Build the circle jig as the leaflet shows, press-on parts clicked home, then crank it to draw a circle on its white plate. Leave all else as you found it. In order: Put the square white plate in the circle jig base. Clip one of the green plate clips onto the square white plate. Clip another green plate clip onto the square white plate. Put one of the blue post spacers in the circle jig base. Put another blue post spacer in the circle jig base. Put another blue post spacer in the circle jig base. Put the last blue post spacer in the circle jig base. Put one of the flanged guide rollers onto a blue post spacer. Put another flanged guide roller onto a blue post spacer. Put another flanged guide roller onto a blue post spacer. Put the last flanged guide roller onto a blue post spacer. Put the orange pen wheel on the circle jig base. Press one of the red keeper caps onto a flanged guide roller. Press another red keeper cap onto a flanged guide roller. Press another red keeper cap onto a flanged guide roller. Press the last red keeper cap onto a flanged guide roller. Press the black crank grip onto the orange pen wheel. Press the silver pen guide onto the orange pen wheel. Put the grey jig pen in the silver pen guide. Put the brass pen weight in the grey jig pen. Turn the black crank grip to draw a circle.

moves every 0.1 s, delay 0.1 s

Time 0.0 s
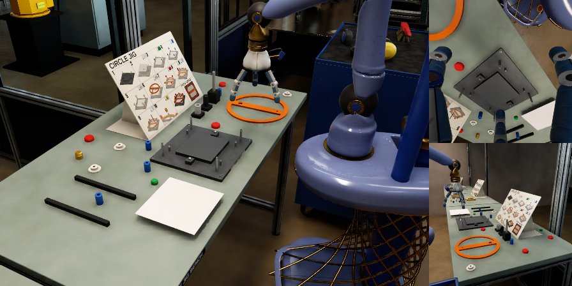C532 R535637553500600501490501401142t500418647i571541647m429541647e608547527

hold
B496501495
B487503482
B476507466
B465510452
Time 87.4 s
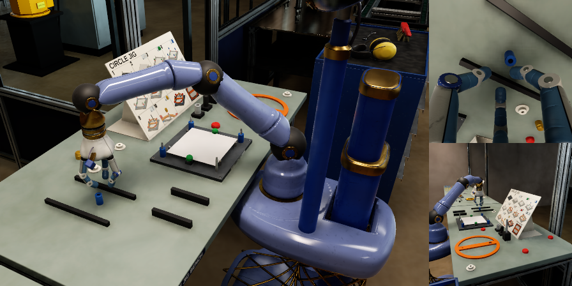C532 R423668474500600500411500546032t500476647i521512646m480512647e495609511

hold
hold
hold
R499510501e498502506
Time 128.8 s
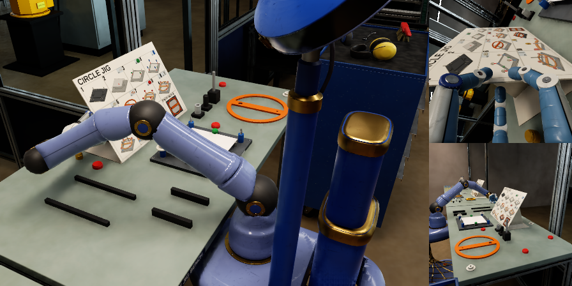C532 R411652525538510592493599492028t500478646i519510646m481511646e461613462

R496498489500494500500
R497498489500493500500
R498499491500494500500
R498499494500495500500
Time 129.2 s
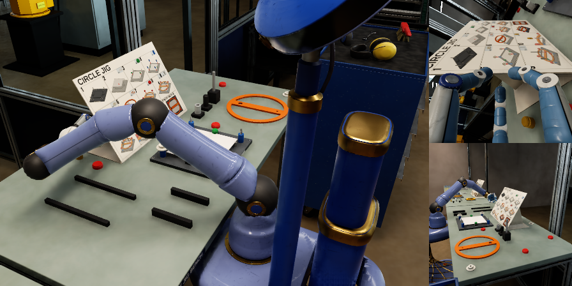C532 R409651520530510595494599491028t500478646i519510646m481511646e463611459

R498499497500497500500
hold
hold
R501500500
R501500500498500501500
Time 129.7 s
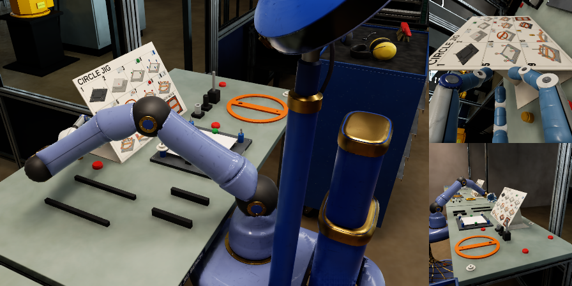C532 R408651519527510596495599491028t500478646i519510646m481511646e464609458

R503498499490500503500
R505496498481500505500
R507494498475500507500
R508494498472500507500
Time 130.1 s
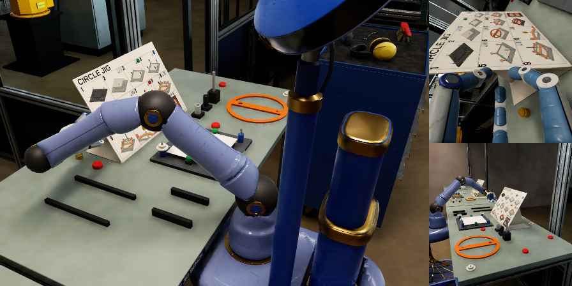C532 R410651518526525593491597477028t500478646i519510646m481511646e469605460

R509494498471500508500
R508494499470500508500
R508494499469500508500
R508495499469500508500
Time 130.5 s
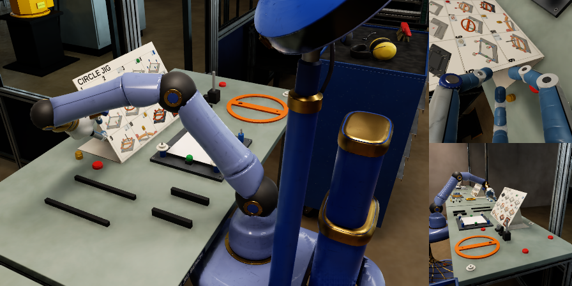C532 R413650517520564574480576439028t500478646i519510646m481511646e480596465

R509495499470500508500
R508495499470500508500
R508496500471501508500
R508497501473501507500
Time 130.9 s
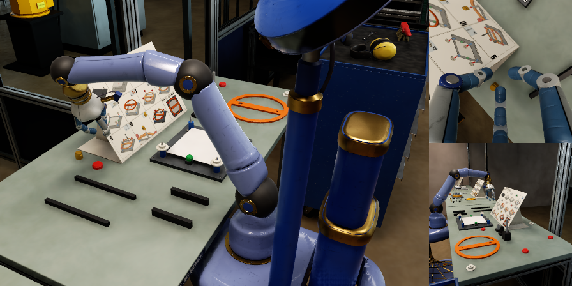C532 R416648515510592538473539412028t500478646i519510646m481511646e489592473

R507497500476500506500
R506498500481500505500
R504500501489500503500
hold
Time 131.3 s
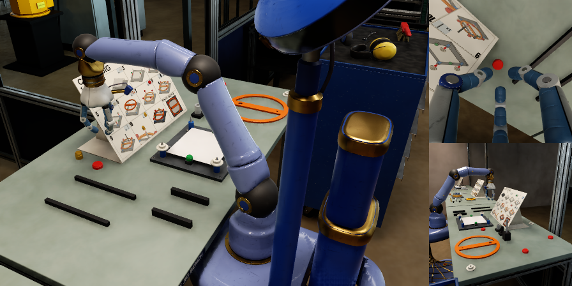C532 R419647513500600504471504404028t500478646i519510646m481511646e494592480

R500500500
hold
hold
B500497500
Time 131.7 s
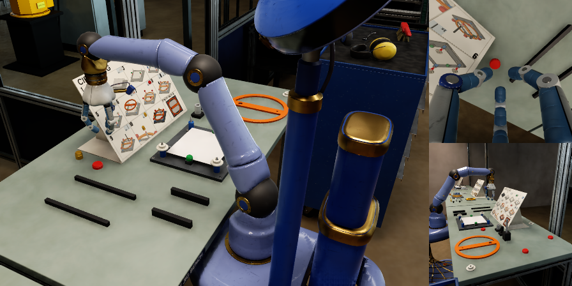C532 R419647514499600501471500404028t500478646i519510646m481511646e494592481

B500492500
B500486500
B500480500
B500474500
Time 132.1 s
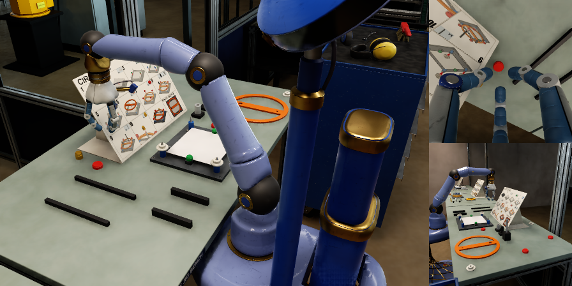C532 R421647518499600501471501404028t500478646i519510646m481511646e495592484

B500469500
B500464500
B500459500
B500454500
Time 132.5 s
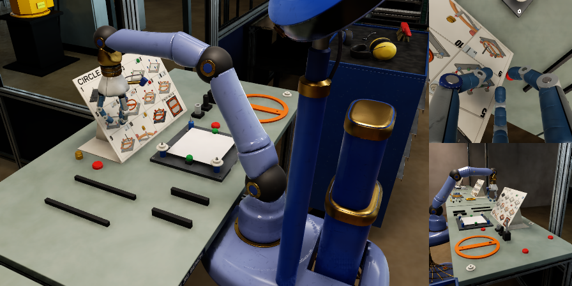C532 R428647531499600501471501404028t500478646i519510646m481511646e501592496

B500450500
B500447500
B500444500
B500441501
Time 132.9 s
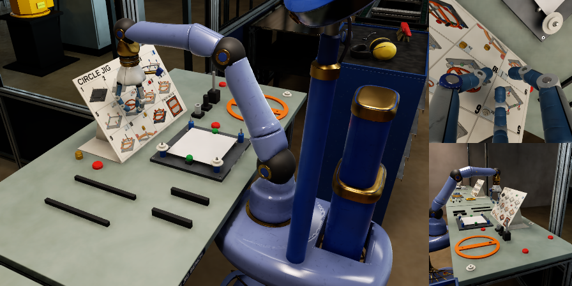C532 R438647551499600501471501404028t500478646i519510646m481511646e511592516

B501440501
B501438500
B500438500
B500437500
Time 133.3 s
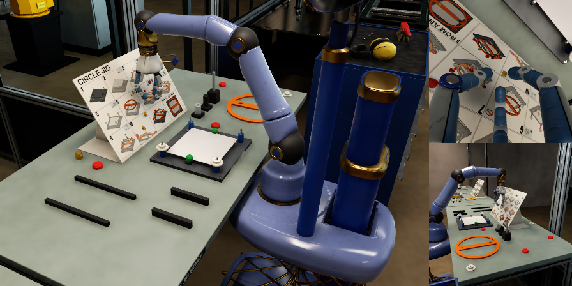C532 R449647575499600501471501404028t500478646i519510646m481511646e522592540

B500437500
B500439500
B500441500
B500442500
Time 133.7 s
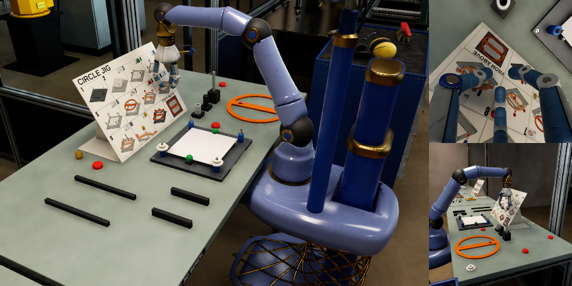C532 R461647600499600501471501404028t500478646i519510646m481511646e535592565

B500445500
B500448500
B500452500
B500457500
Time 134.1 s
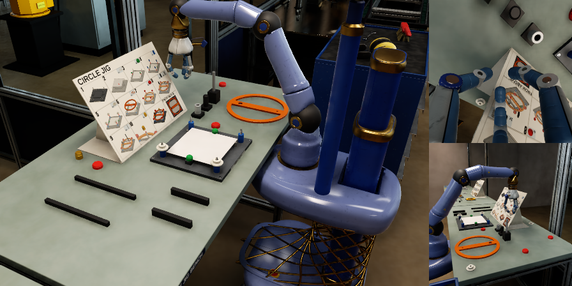C532 R472647622499600501471500404028t500478646i519510646m481511646e546592587

B500461500
B500465500
B500470500
B500477500
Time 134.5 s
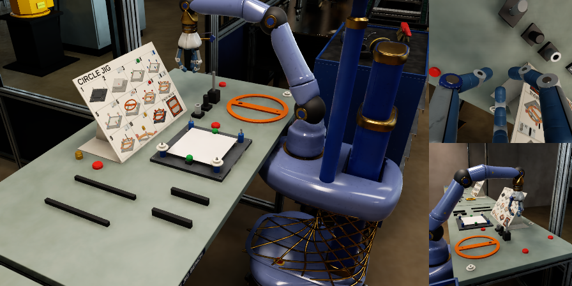C532 R479647637499600501471500404028t500478646i519510646m481511646e553592603

B500482501
B500488500
B500494500
hold
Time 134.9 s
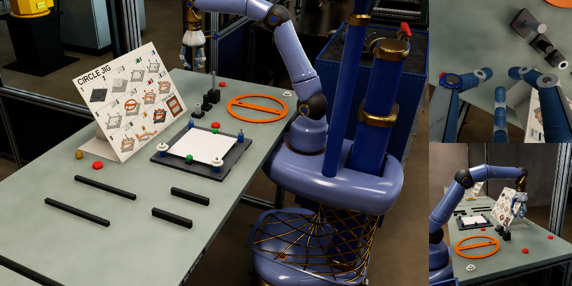C532 R482647643499600501471500404028t500478646i519510646m481511646e557592610

hold
R498501500500499500500i500501500
R485509501500494500500t500504500i496499500m504498500
R470517503500489500500
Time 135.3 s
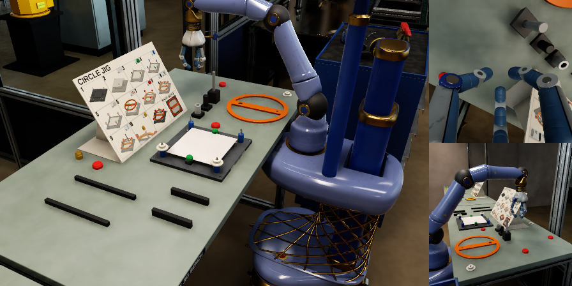C532 R481648643499600501473501404028t500478646i519511646m481511646e557592611

R460523504500485500500t500504500i496498500m504498500
R457525503500484501500t500504500i496498500m504498500
R456523499498487504500t500504500i496498500m504498500
R457519494496492508500t500504500i496498500m504498500
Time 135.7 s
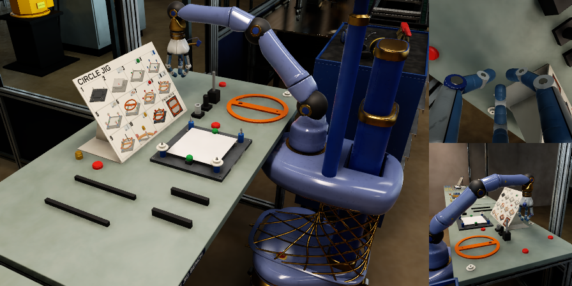C532 R464658644499600499494499400018t500484646i515509646m485508647e542605616

R460515490494496513500t500504500i496497500m504497500
R461512487492499516500t500504500i496497500m504497500
R461510486491500516500t500504500i496497500m505497500
R461510485491500516500t500504500i496498500m505498500
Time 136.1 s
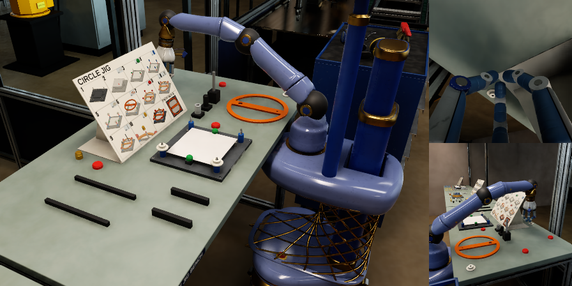C532 R448664640484598491501491400009t500488646i511506647m489506647e533615618

R461511485491501517500t500504500i496498500m505498500
R462510486491501517500t500504500i496498500m505498500
R462510487491500516500t500505500i496497500
R464509487491500515500t500504498i495497497m506496496
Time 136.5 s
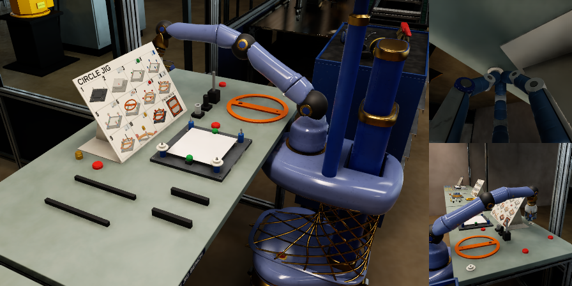C532 R428669632459588477505477403000t500492647i507504647m493504648e530621621

R469508488492501513500t500505498i493496497m507495496
R475507491494501511500t500505497i493496496m507495496
R485504496497501507500
R495500499m507496496
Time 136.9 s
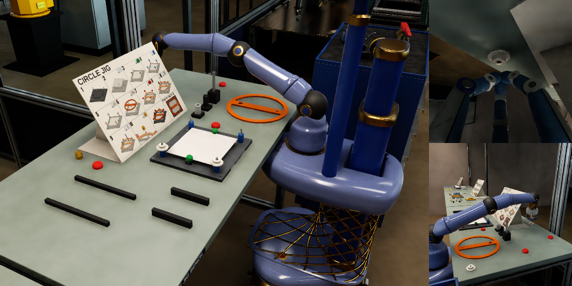C532 R415673627446578469509469406000t500493647i507504647m494504648e527629622

hold
R500499500499500501500t500505498
hold
hold
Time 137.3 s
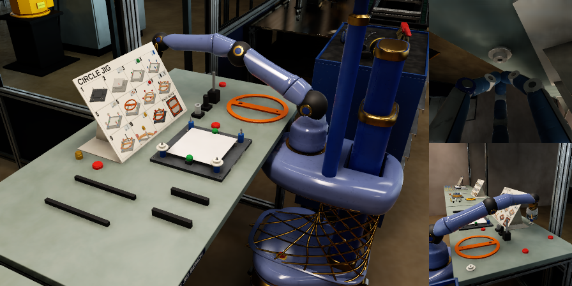C532 R414672627444577468509468406000t500493647i507504647m494504648e527629623

R499503500
R499507500
R499509500
R499509500
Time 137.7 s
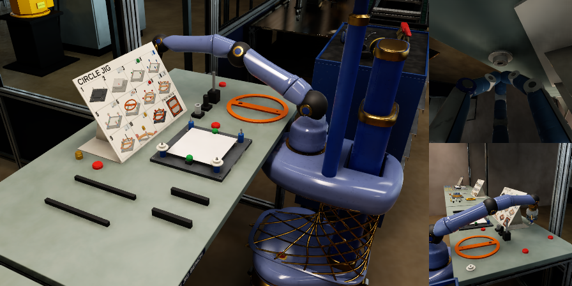C532 R414674627444576468510468406000t500493647i507504647m494504648e527630623

R499508500
R500508500t500504497m507497496
Ri494496496
Rt500505497i493495495m509495495
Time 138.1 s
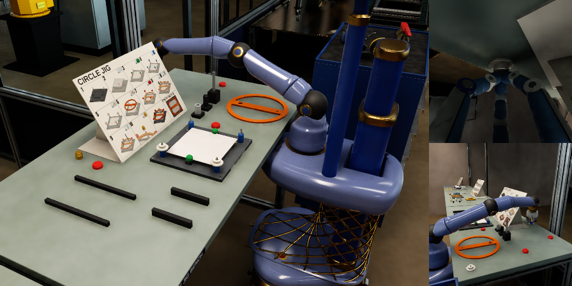C532 R414677627444576468510468406000t500493647i506504647m494504648e527630624

Rt500506497i492494495m510494494
Rt500507497i491494495
R501502501
R503502506
R506502512
R509502518
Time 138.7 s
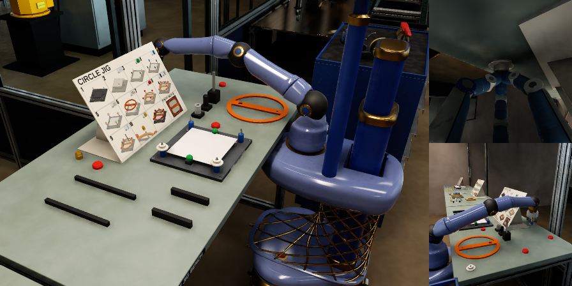C532 R415677629444576468510468406000t500494646i506504647m494504648e527630624

R511502521
R513502523i490494494m511493494
R514502524t500507497i490493494
R517502522
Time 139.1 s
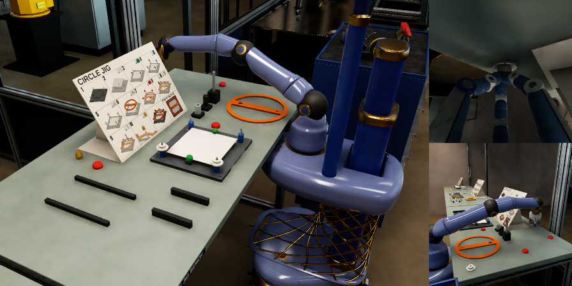C532 R420678638443576468510468406000t500494646i506505647m494504648e531630629

R520502519
R523502516i490493494m511492493
R524502512
R526502509
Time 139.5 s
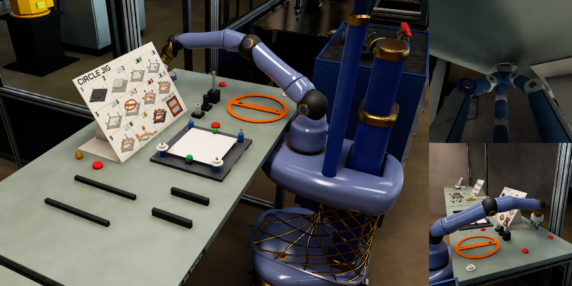C532 R429678646443576468510468406000t500495646i506505647m494505648e538626634

R527502507
R528502504
R528502502500499499500
R528502500
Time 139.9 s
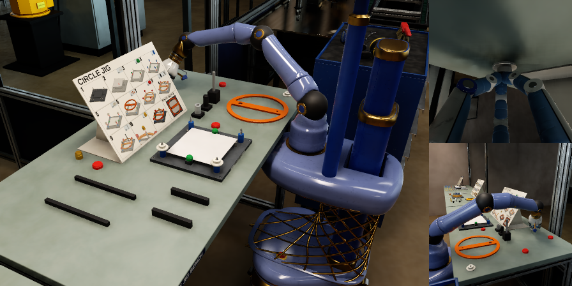C532 R440678648443576469510468406000t500495646i506505647m494505648e549618638

R528502499
R528502500
R527502500
R523502500
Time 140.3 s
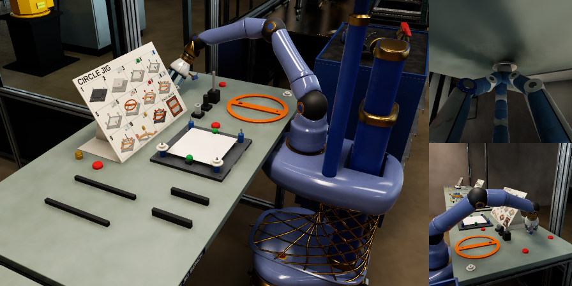C532 R451678648443576469510469406000t500495646i506505647m494505648e560611639

R519502500
R511502499
hold
R501502500
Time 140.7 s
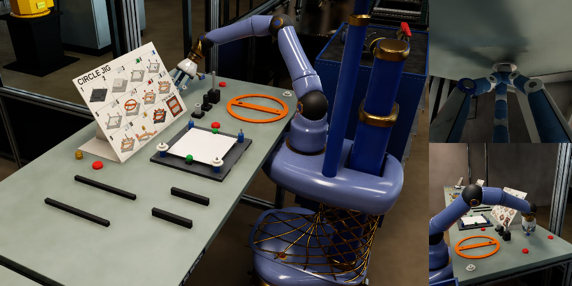C532 R458678647444576468510468406000t500495646i506505647m494505648e566607639

hold
R500501500500500499500
R499493499502500495500t500500498i496497496m504496495
R498485497505500490500t500488500i508503499m492503498
R496486494510500483500t500482500i516509499m484509499
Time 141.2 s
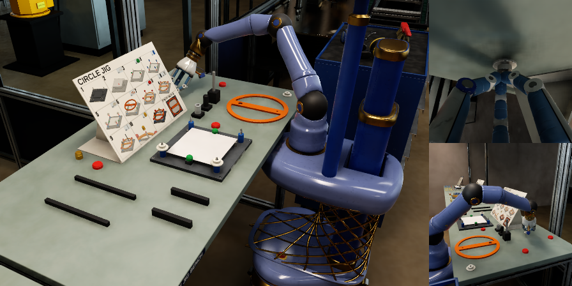C532 R459677648446578469509469405000t500493647i506504647m494504648e565607638

R495492494515500476500t500482500i516509500m484509500
R494495495516500474500t500489500m488507501
R495496495516500475500
R496498495514500478500
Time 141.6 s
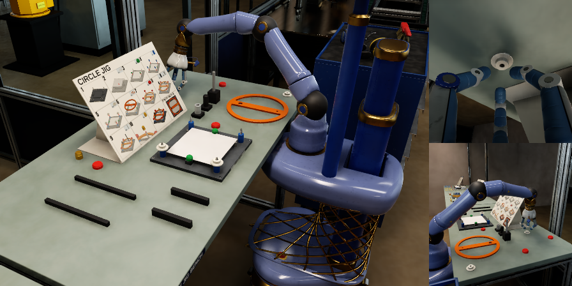C532 R457673646478597487501487401034t500474646i522512646m478512647e550606626

R496499496511500482500
R498500498506500489500
hold
R501500500501500499500
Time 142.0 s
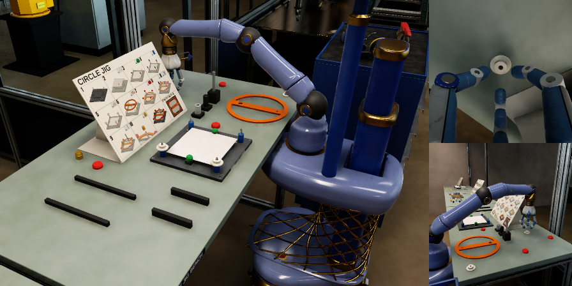C532 R457672645499600499500499400036t500474646i523513646m477513647e534614619

hold
R500500500
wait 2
R500500501
hold
